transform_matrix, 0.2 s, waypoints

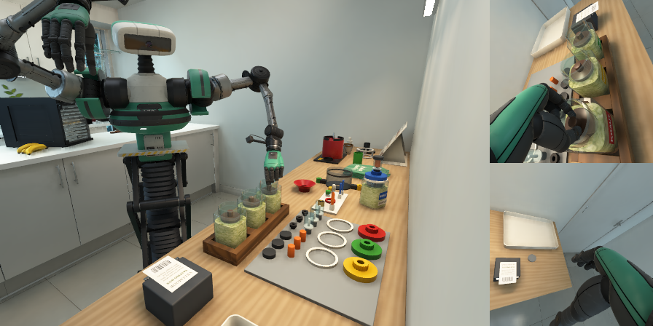R 500 -95 546, 0 0 -100, 100 0 0, 96, tips 15 -12 123, 21 106 124, 4 106 125, -13 107 122, -28 104 102. L 287 426 136, 0 1 -100, -91 42 0, 6, tips 15 -33 123, 16 -63 125, 6 -45 63, -10 -41 56, -22 -41 51. Base. Camera 1147 64 491, -92 28 -27, 29 96 -1
right matrix: 0.000 1.000 -0.001 0.500 1.000 0.000 0.002 -0.095 0.002 -0.001 -1.000 0.546; gripper: 0.096; thumb: 0.015 -0.012 0.123; index: 0.021 0.106 0.124; middle: 0.004 0.106 0.125; ring: -0.013 0.107 0.122; little: -0.028 0.104 0.102
left matrix: -0.417 -0.909 0.001 0.287 -0.909 0.417 0.007 0.426 -0.007 0.001 -1.000 0.136; gripper: 0.006; thumb: 0.015 -0.033 0.123; index: 0.016 -0.063 0.125; middle: 0.006 -0.045 0.063; ring: -0.010 -0.041 0.056; little: -0.022 -0.041 0.051
base: 0.000 0.000 0.000

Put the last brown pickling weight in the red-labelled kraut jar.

right matrix: 0.000 1.000 -0.001 0.500 1.000 0.000 0.002 -0.095 0.002 -0.001 -1.000 0.547
left matrix: -0.417 -0.909 0.003 0.287 -0.909 0.417 0.007 0.426 -0.007 0.000 -1.000 0.135; gripper: 0.017; thumb: 0.015 -0.024 0.124; index: 0.016 -0.067 0.125; little: -0.022 -0.042 0.050
